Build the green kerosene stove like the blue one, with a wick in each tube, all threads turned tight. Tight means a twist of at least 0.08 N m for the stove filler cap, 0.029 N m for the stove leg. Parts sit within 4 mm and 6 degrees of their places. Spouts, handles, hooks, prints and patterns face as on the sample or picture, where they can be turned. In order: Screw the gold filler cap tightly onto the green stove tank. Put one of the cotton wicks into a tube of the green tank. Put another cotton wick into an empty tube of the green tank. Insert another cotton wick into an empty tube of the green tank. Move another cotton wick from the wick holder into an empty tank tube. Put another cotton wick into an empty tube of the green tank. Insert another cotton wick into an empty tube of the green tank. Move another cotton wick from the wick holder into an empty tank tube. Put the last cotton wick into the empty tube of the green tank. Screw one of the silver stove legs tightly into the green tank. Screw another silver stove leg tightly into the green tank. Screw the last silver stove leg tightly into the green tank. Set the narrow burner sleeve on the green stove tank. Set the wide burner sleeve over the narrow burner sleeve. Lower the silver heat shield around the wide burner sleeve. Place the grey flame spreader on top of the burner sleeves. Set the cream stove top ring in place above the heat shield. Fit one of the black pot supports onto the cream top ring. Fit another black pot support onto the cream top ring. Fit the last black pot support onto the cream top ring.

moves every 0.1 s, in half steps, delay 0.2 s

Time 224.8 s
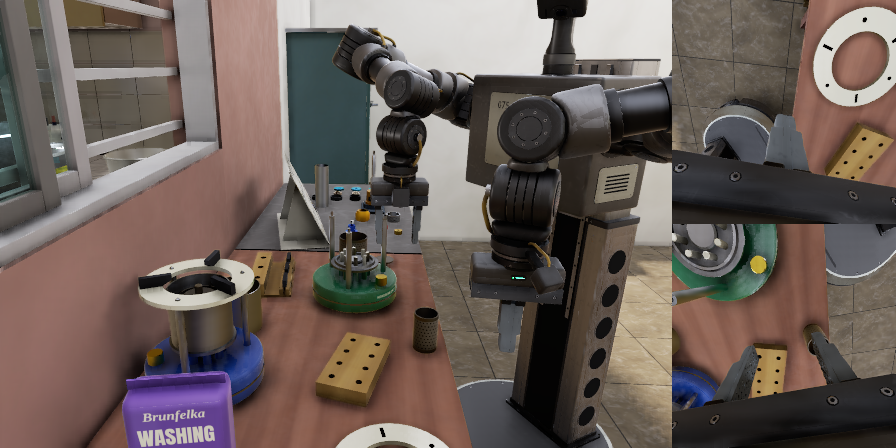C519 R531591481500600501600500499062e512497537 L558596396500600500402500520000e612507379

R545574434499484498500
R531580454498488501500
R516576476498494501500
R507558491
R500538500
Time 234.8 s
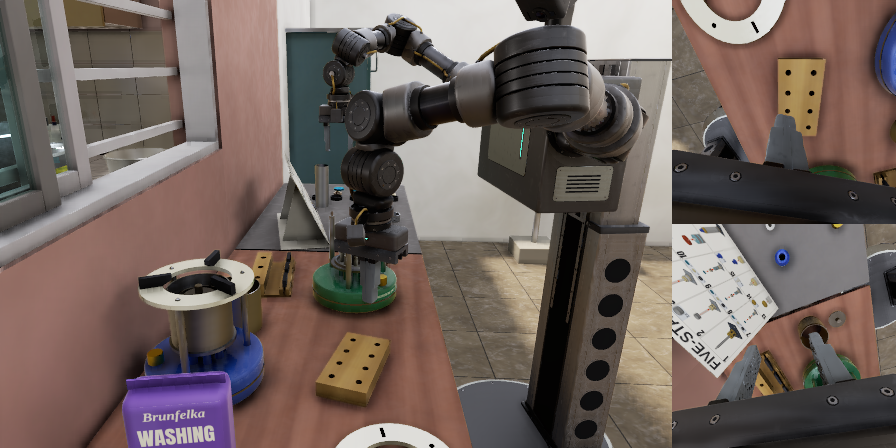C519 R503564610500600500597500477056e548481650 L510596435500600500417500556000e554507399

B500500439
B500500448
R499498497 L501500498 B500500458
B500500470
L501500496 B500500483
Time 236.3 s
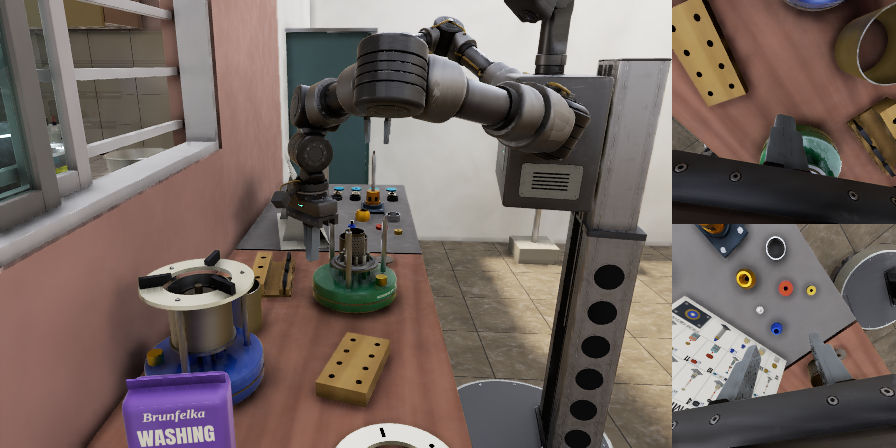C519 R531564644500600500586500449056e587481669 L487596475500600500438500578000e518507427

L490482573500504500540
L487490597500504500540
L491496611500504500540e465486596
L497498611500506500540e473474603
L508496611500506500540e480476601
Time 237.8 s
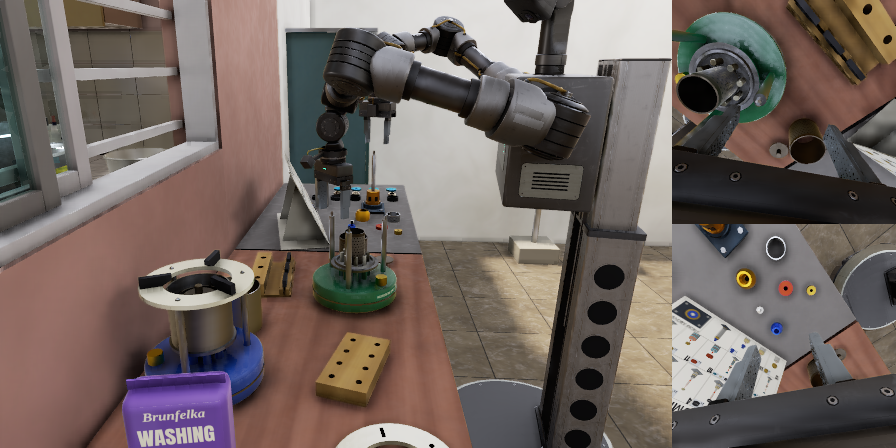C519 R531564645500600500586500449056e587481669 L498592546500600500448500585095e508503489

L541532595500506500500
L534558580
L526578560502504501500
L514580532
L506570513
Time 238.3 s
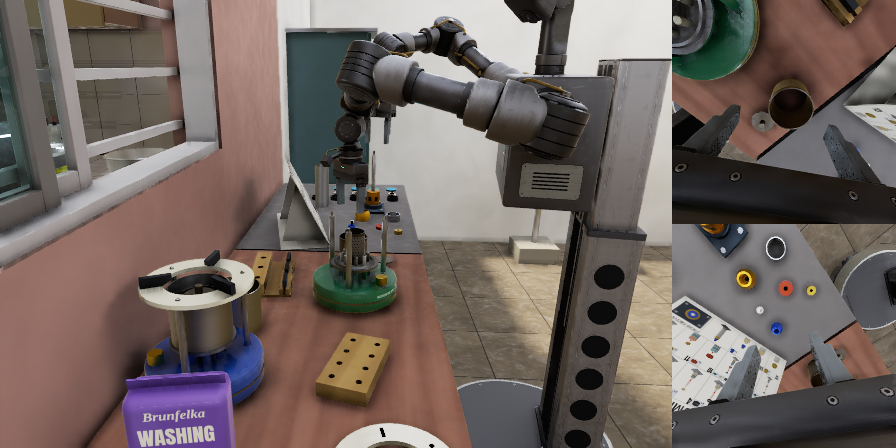C519 R531564645500600500586500449056e587481669 L509599571500600499452501588095e514508514

L501548503
L500530500
L500512500
L500504500
hold
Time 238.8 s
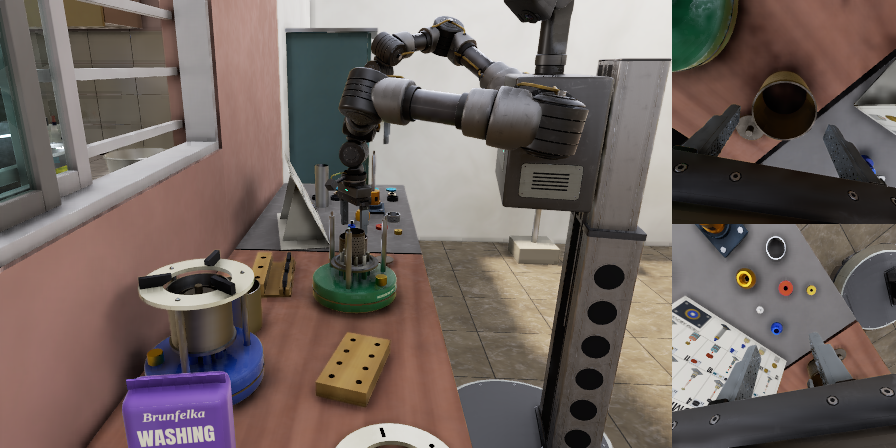C519 R531564644500600500586500449056e587481669 L511615576500600500453500588095e515520520

hold
L499508497
L497518497
L497518497
L498516499
L500526500
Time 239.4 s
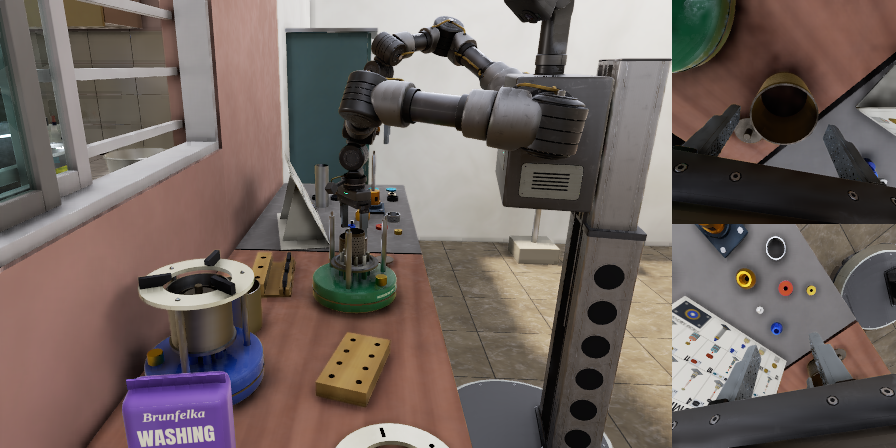C519 R531564644500600500586500449056e587481669 L511617575500600500453500588095e514522520

L502536501
L500530500
L500516500
L501506498
hold
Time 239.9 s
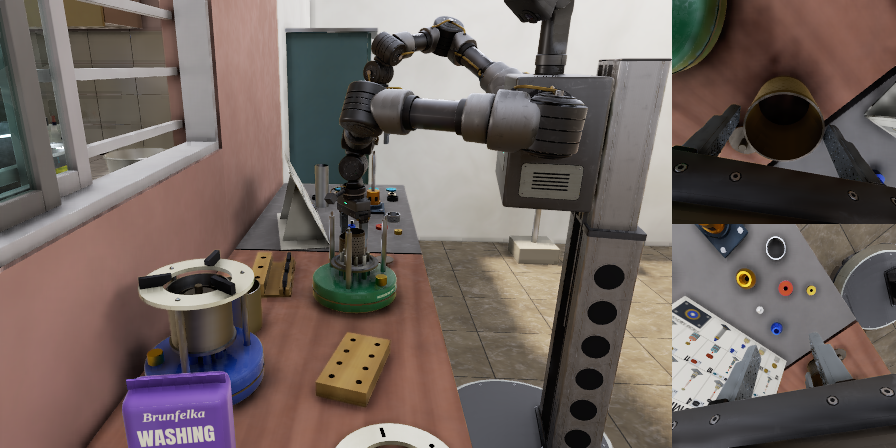C519 R531564645500600500586500449056e587481669 L510624575500600500453500588095e514527521

hold
L500500500500500500480
hold
hold
hold
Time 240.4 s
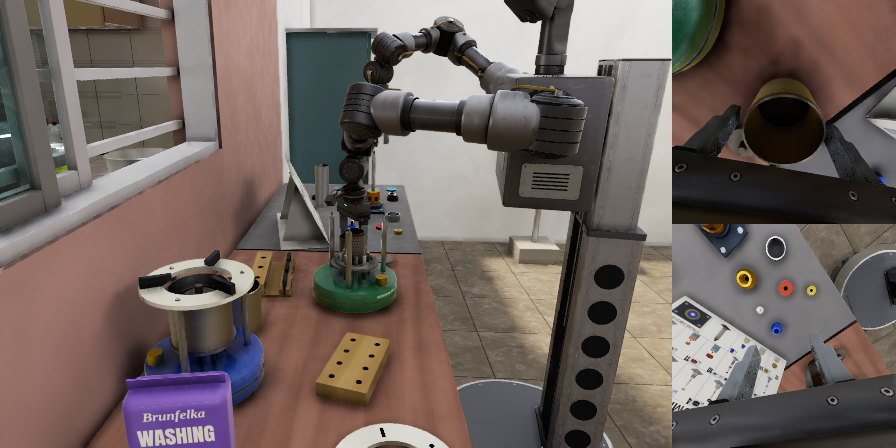C519 R531564644500600500586500449056e587481669 L510625575500600500453500588088e514527521

L500498500
L500486500
L500468500
L500438500500502500500
L501414498
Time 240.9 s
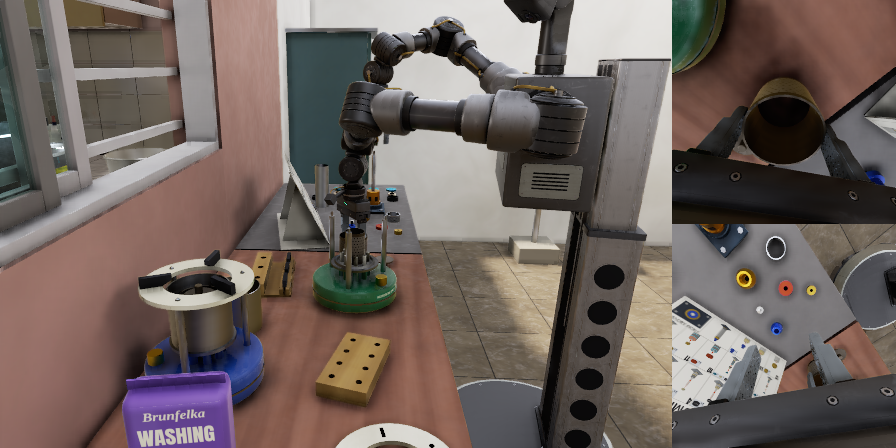C519 R531564645500600500586500449056e587481669 L510623575500600500453500588080e514527521

L501396492500504500500
L501390485
L500392468500506500500e501416462
L498398451498506499500e505404449
L499412430498508499500e501412430
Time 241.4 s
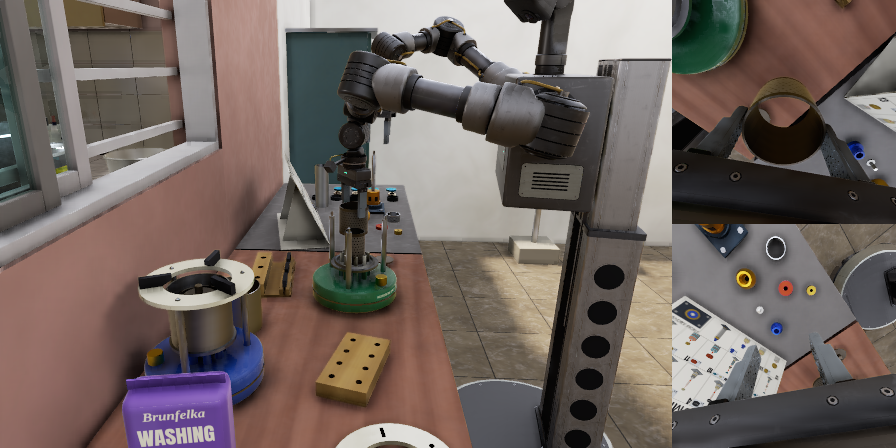C519 R531564645500600500586500449056e587481669 L510599573500600501455499590080e514511516

L500426415501508498500e494434413
L499438404501508498500e491448399
L498448396499508497500e494458396
L497454393498508499500e499464394
L500460392500508500500e504470391
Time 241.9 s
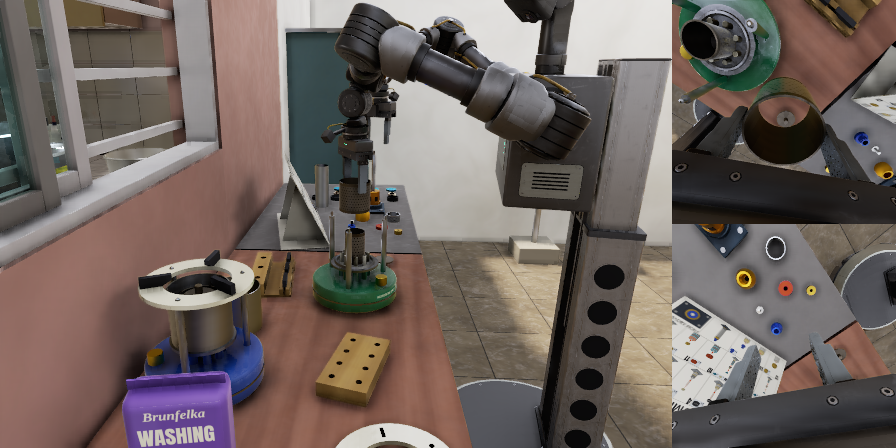C519 R531564644500600500586500449056e587481669 L510578553500600501462499593080e513491496

L500476392500510500500e506482392
L499496394498510499500e510484400
L498526421498508499500e506494434
L499546455e496512469
L500546483e490522492
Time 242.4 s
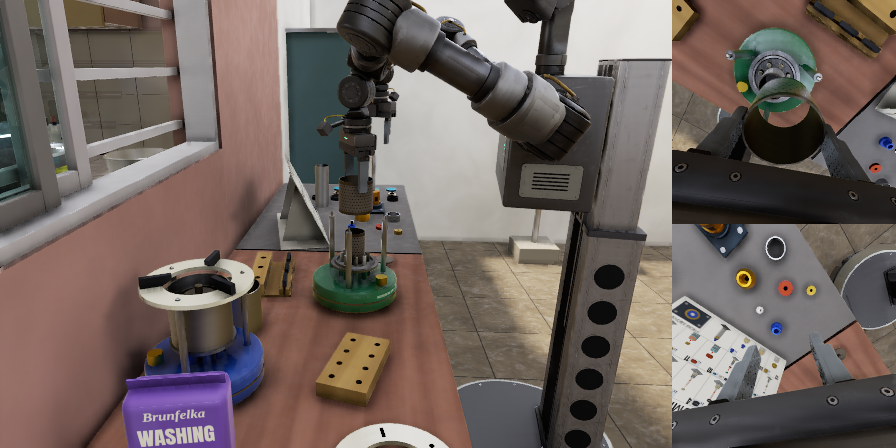C519 R531564644500600500586500449056e587481669 L510573525500600500470500595080e514484468

L499532496
L500514500
hold
hold
hold
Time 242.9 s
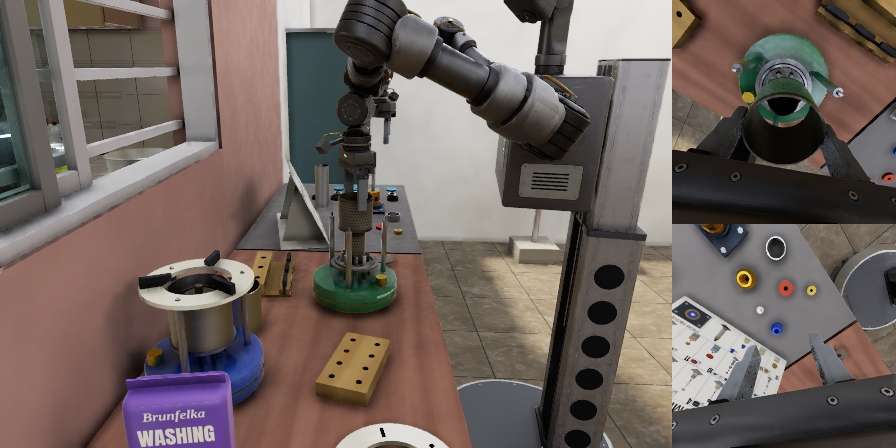C519 R531564645500600500586500449056e587481669 L510581521500600500471500596080e513488464

L498500499
L496502499
L497508497
L499516497
L500532500
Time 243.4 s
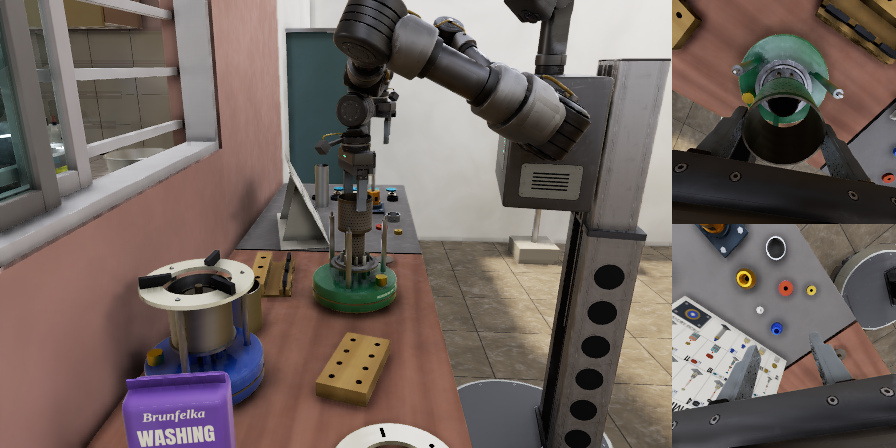C519 R531564645500600500586500449056e587481669 L509581521500600500471500596080e513488464

L502548501
L500558500
L500558500
L500548500
L500536500
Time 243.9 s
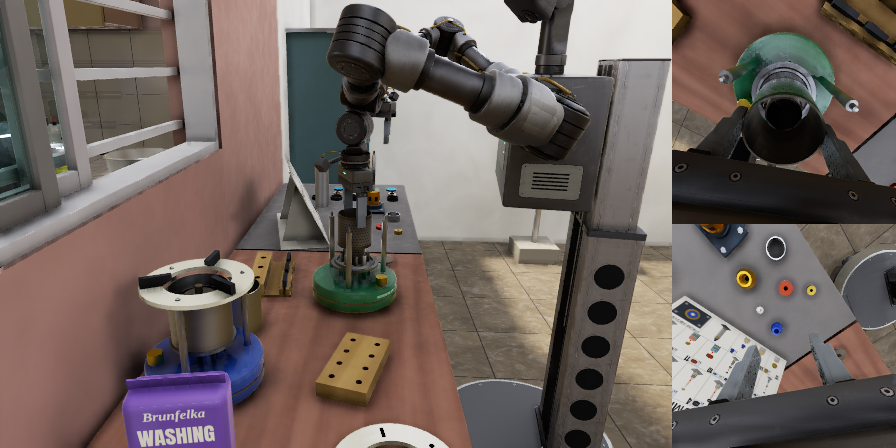C519 R531564645500600500586500449056e587481669 L509592521500600500471500596080e509495466

L500526500
L500522500e496510505
L501518498
L501514498
L502508501
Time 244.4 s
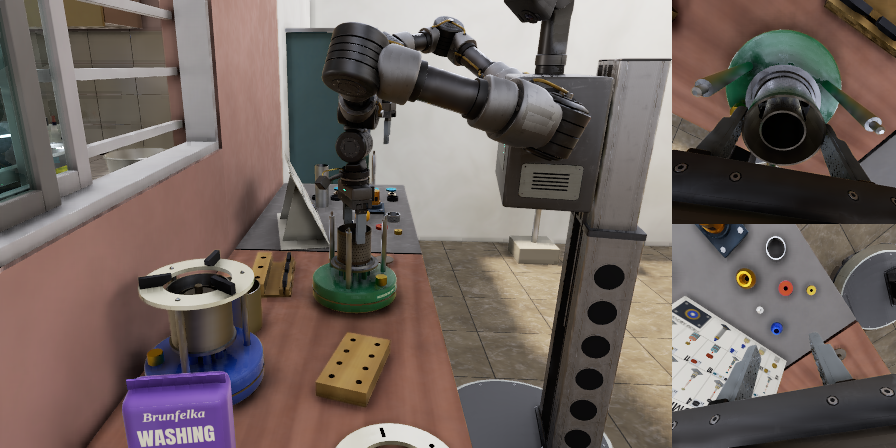C519 R531564644500600500586500449056e587481669 L509601521500600500471500596080e507502467

hold
hold
L500502500500500500510
L500500500500500500509
L500498500
L500496500
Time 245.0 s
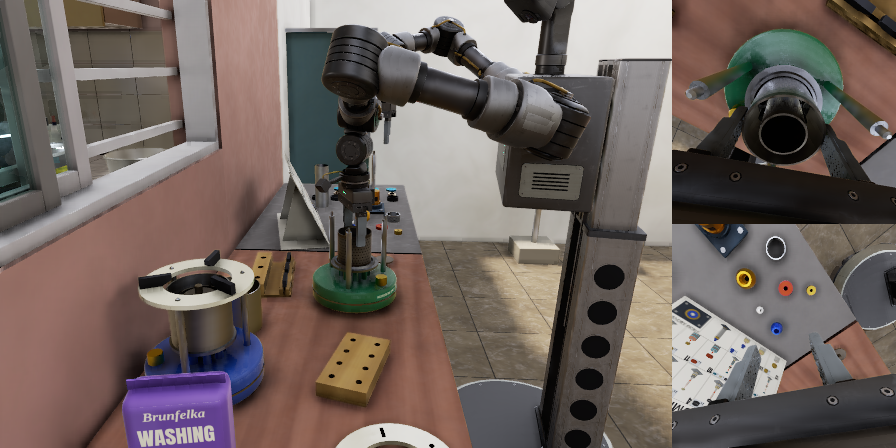C519 R531564644500600500586500449056e587481669 L509602521500600500471500596081e507503468

L500488500
L500476500
L500464500
L501454498
L493438495500504500500
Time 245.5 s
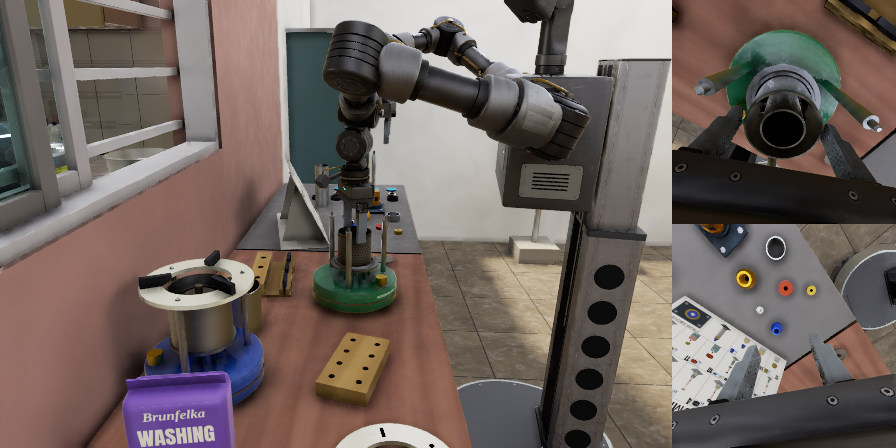C519 R531564644500600500586500449056e587481669 L509599521500600500471500596089e507501467

L479428493500508500460
L453440484500514500460e520458479
L427466472500518500460
L410498467500518500460
L405524463500516500460
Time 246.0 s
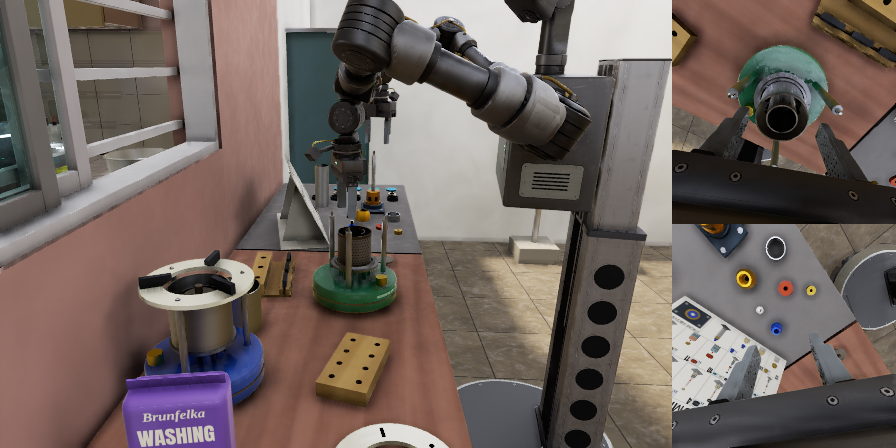C519 R531564644500600500586500449056e587481669 L502584518500600500478500598069e511491463

L407538463500516500465
L409542464500516500500
L410544467499516502500
L410546467499514502500e480552514
L408546466499514502500e479560518
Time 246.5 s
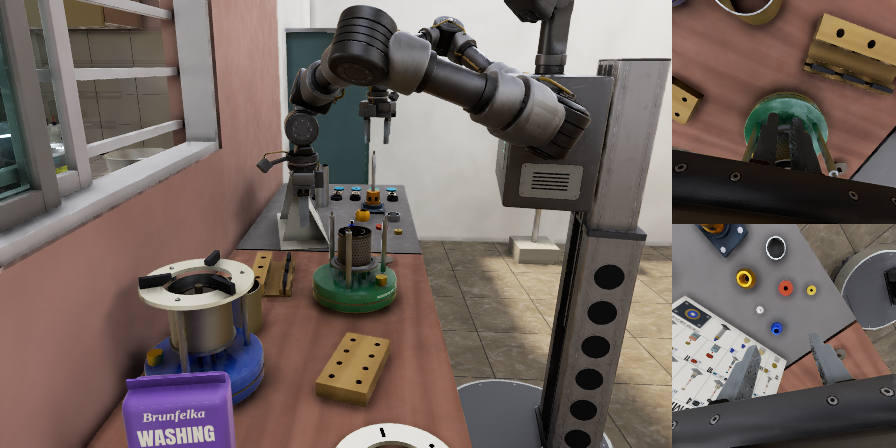C519 R531564644500600500586500449056e587481669 L478591509501600500493500600014e510496461

L410546467499516502500e481560525
L412548467499516502500
L418550469499514502500e484566545
L434544477501512503500
L453540484499508502500
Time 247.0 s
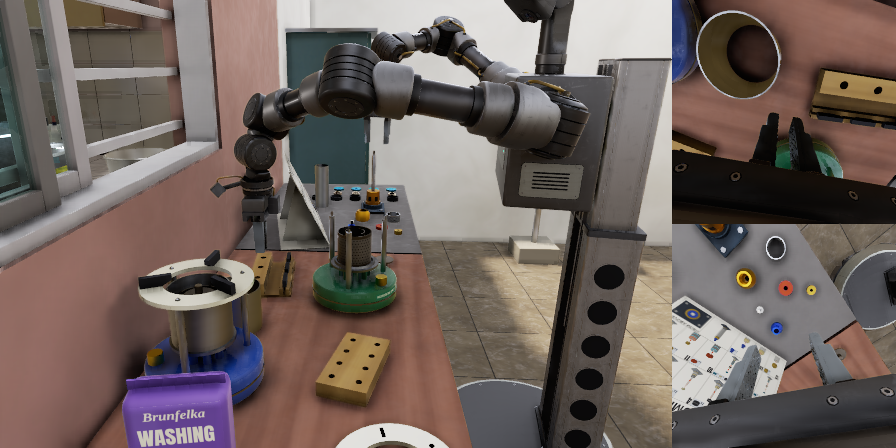C519 R531564644500600500586500449056e587481669 L455602500501600500507500600014e505510468

L473532493499504502500
L489522496e497532514
L496512499
hold
hold
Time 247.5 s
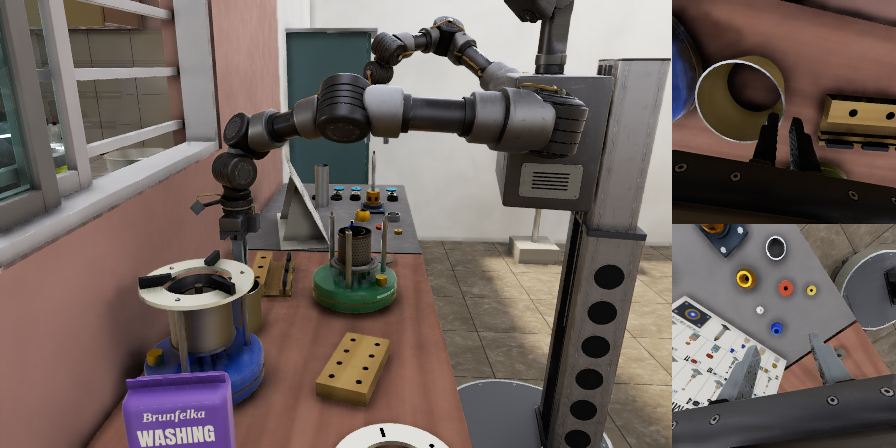C519 R531564645500600500586500449056e587481669 L446611497500600500512500599014e503522477

hold
hold
L501508498
L503518499
L503518499
L501514498
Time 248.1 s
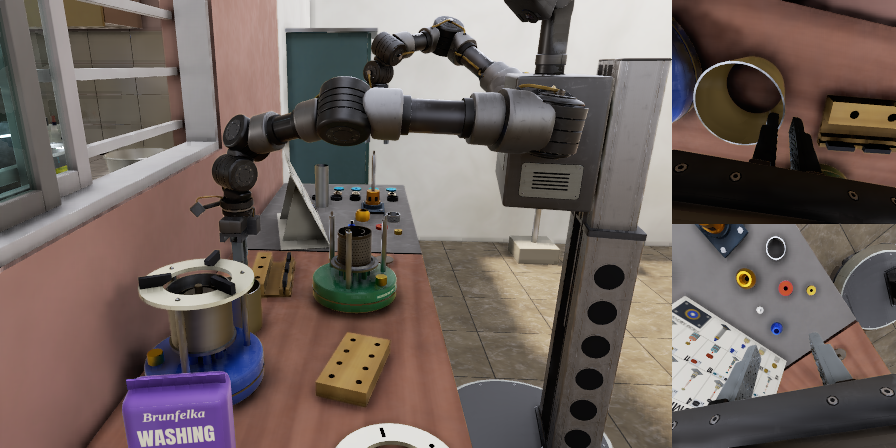C519 R531564644500600500586500449056e587481669 L446612497500600500512500599014e503524477

L501520498
L501528498
L500522500
L500512500
hold
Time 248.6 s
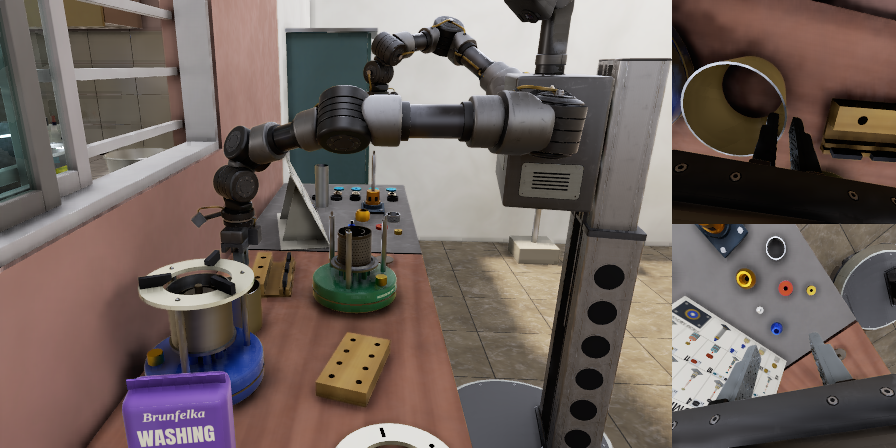C519 R531564644500600500586500449056e587481669 L446618497500600500512500599014e502528477

hold
L500498500500500500486
L500500500
hold
hold
L500498500
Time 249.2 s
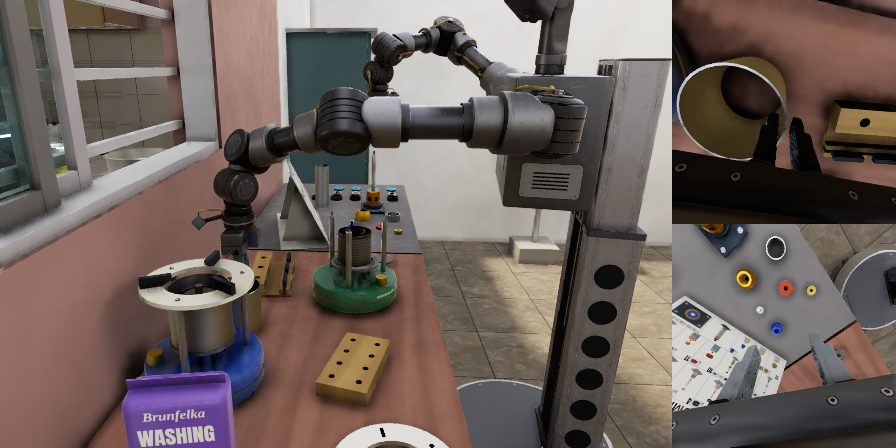C519 R531564644500600500586500449056e587481669 L446619497500600500512500599010e502529477

L500486500
L500468500
L500438500
L502412501
L504394501
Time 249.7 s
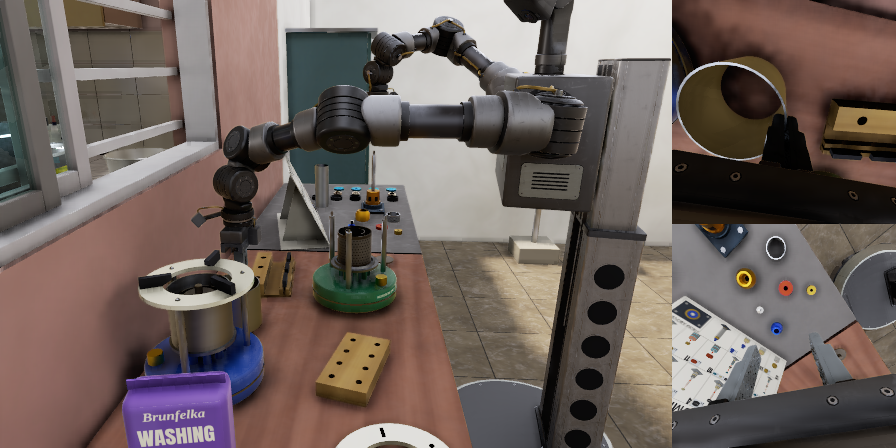C519 R531564644500600500586500449056e587481669 L446616497500600500512500599002e502527477

L509388503
L521390512500502500500
L535396521
L555410532e524420474
L571424540e528418474
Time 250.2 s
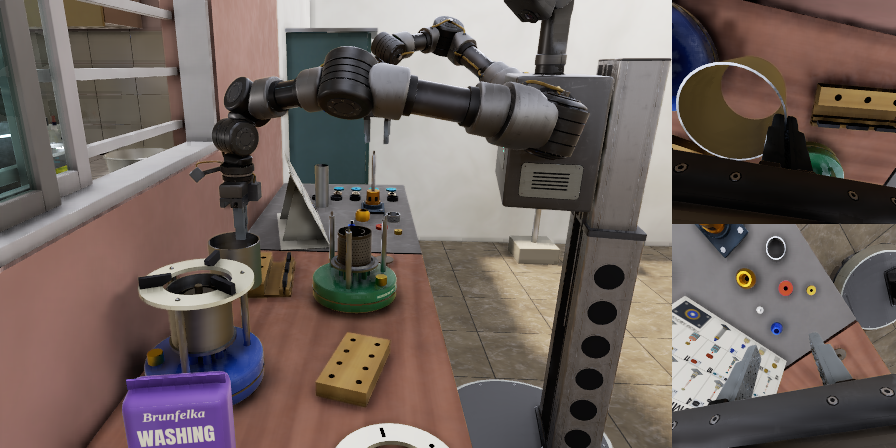C519 R531564644500600500586500449056e587481669 L448590498500600500512500599002e505509474

L585442547e528430474
L592456551e526440479
L595468554e525448488
L597472555e520458496
L597472555499502497500
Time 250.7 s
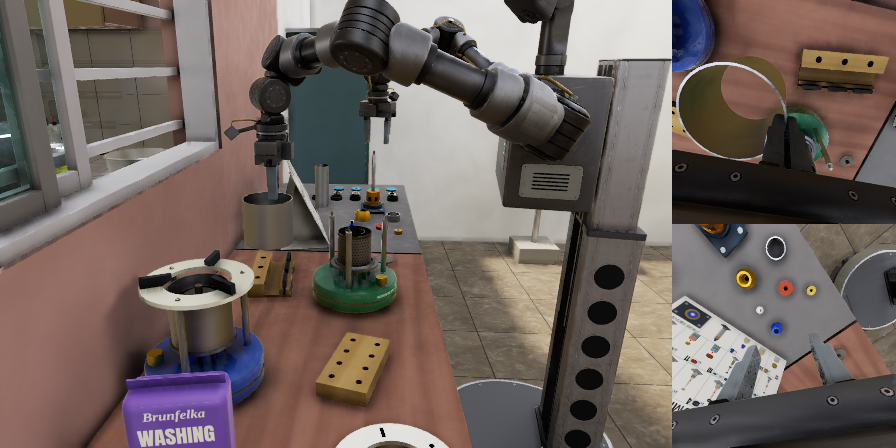C519 R531564644500600500586500449056e587481669 L467572508499600500512500599002e511490466

L597470557e519464511
L597474557e523460519
L597478557e519466524
L599496556e509482529
L590516551e499500534
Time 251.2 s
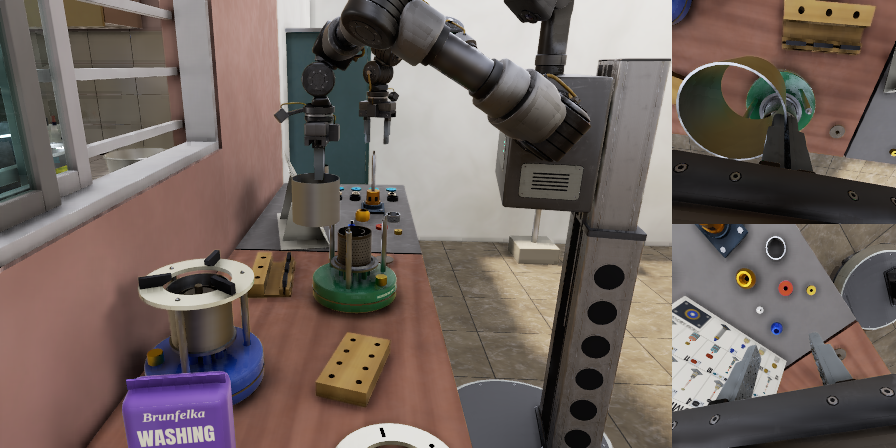C519 R531564644500600500586500449056e587481669 L492565523500600500513500599002e517480467

L563540537e489516532
L534554523
L514548509
L506530502
L502512501
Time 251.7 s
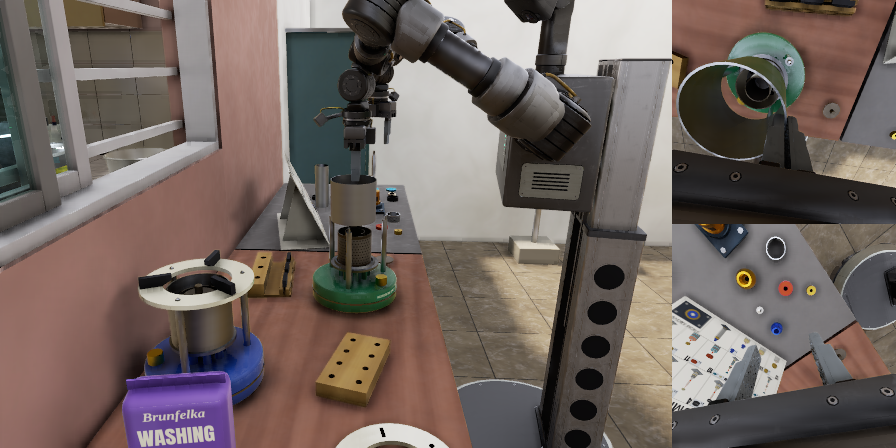C519 R531564645500600500586500449056e587481669 L511570533500600500513500599002e516481475

hold
hold
hold
L501504498
L501512498
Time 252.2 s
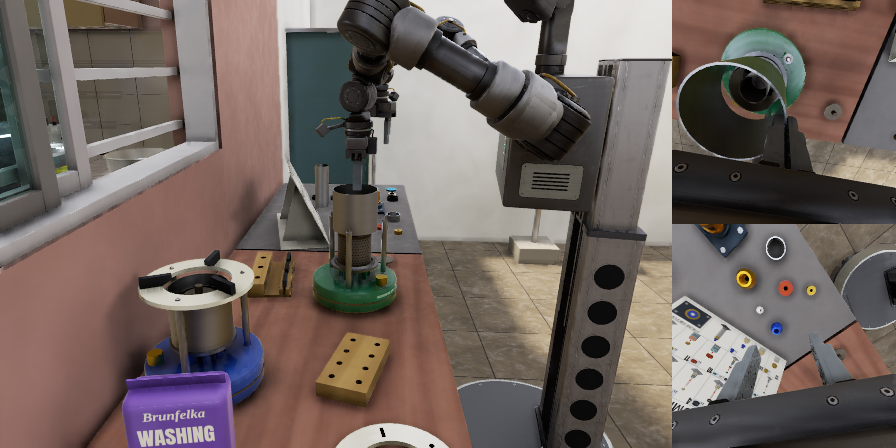C519 R531564644500600500586500449056e587481669 L511575534500600500513500599002e515483476

L501526498
L500540500
L500556500
L500564500
L501558498
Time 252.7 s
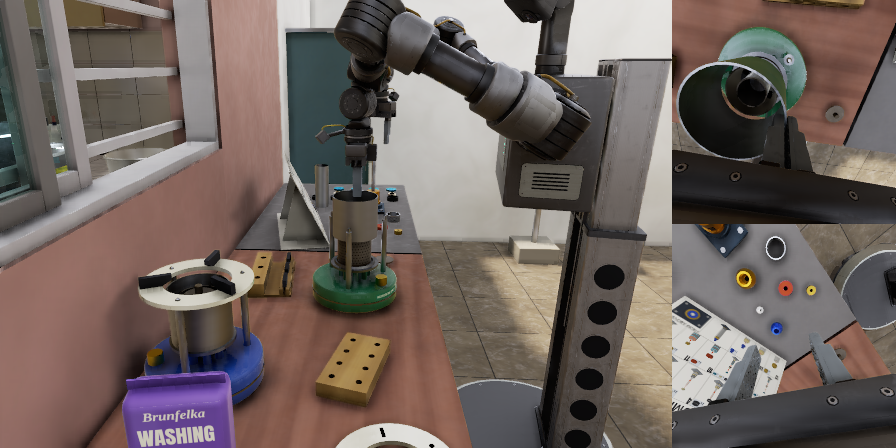C519 R531564644500600500586500449056e587481669 L511580534500600500513500599002e513487476

L501548498e488528511
L501532498
L500520500
L500512500
L500510500
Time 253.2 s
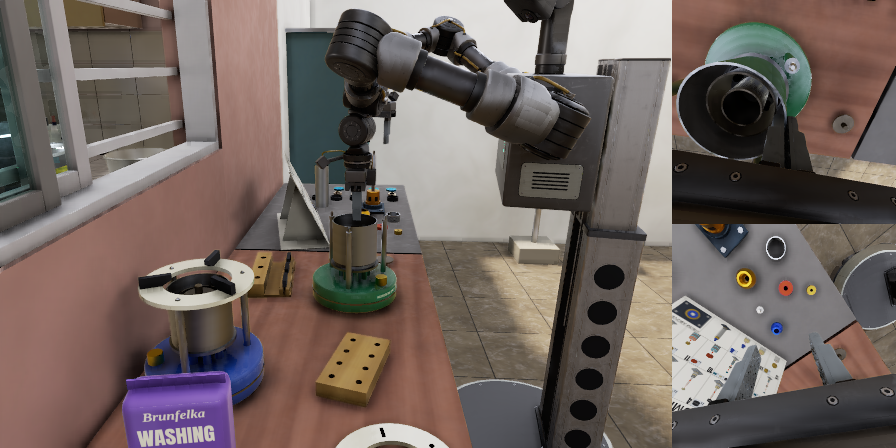C519 R531564644500600500586500449056e587481669 L511594533500600500513500599002e509496479

hold
hold
hold
L500502500500500500510
L500500500
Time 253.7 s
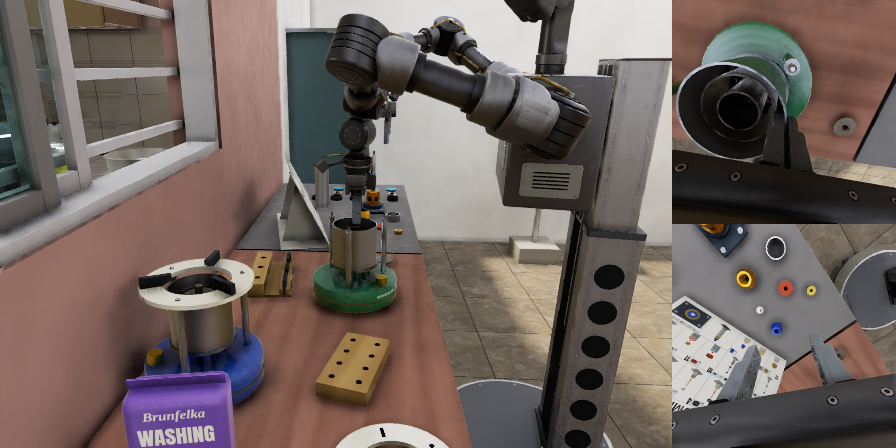C519 R531564644500600500586500449056e587481669 L511596534500600500513500599002e508497479

L500498500
L503494499
L503488499
L500482500
L500474500
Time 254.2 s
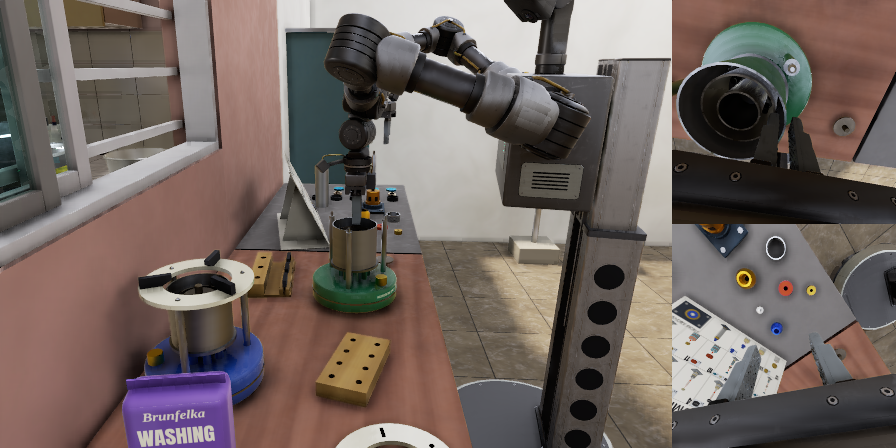C519 R531564644500600500586500449056e587481669 L511596534500600500513500599012e508497479

L502466505
L513468524
L526480547500500500509
L537504570
L544526581e509516590
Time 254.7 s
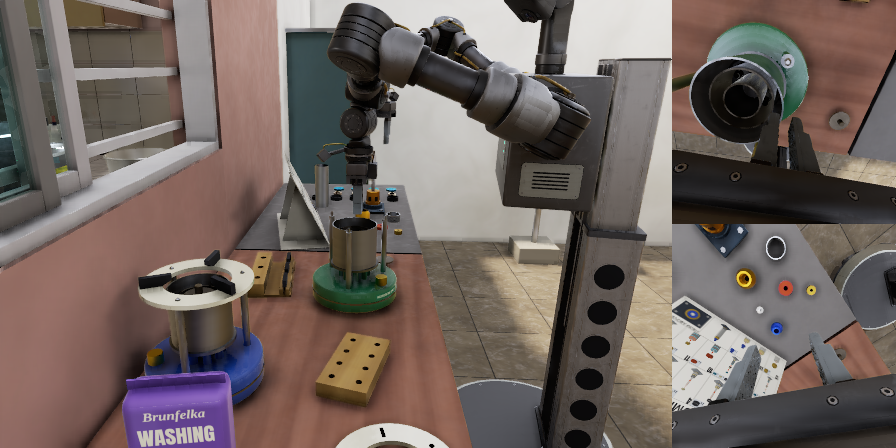C519 R531564644500600500586500449056e587481669 L512589535500600500513500599012e510493480

L545538583e511524595
L546544582
L543550578
L540556573500498500500
L535566565
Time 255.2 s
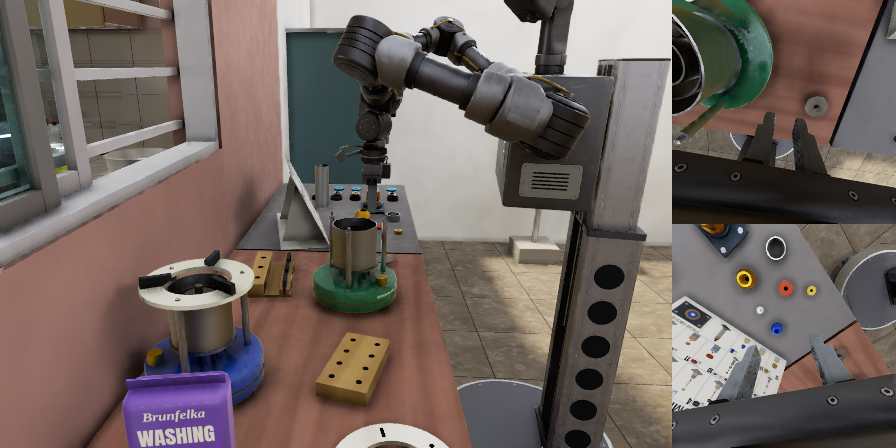C519 R531564645500600500586500449056e587481669 L523595556500600500513500599021e512497502

L532576555
L523586542
L516588527e511566542
L508576513e506554525
L504560506e502544513
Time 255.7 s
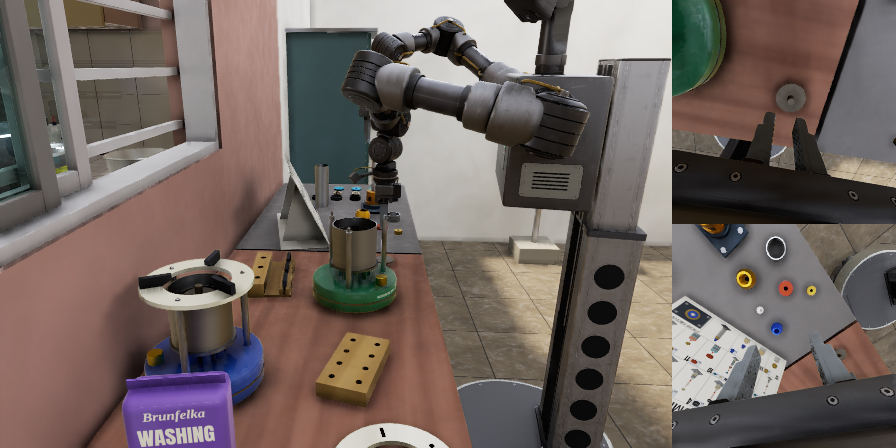C519 R531564645500600500586500449056e587481669 L532614572500600499512501599021e516513521

L501538503e499530504
L500524500e499518502
L498510499
hold
hold
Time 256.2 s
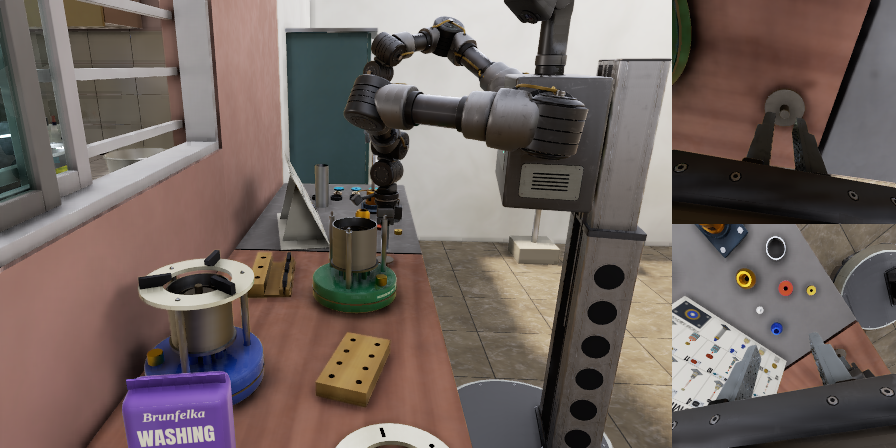C519 R531564644500600500586500449056e587481669 L533628574500600500512500599021e518524526

L500514500
L500528500
L500532500
L500528500e498532499
L502518501e497530497
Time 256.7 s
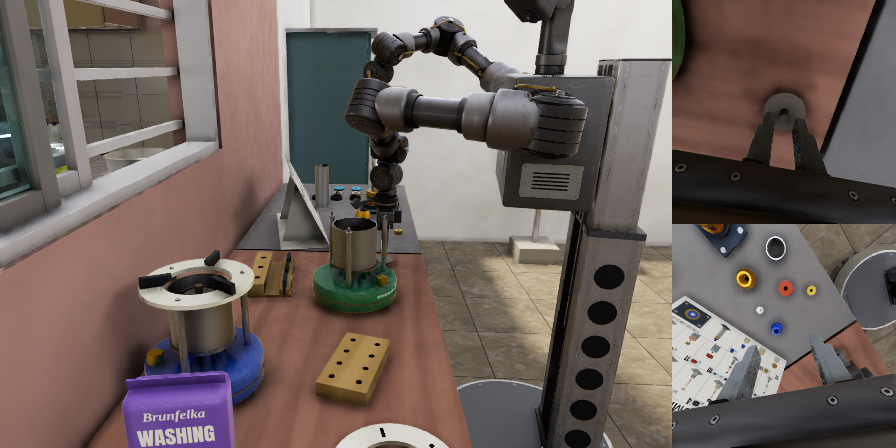C519 R531564644500600500586500449056e587481669 L533631574500600500512500599021e518526526

L500510500e498520495
Le498512495
hold
hold
L501500498500500500486
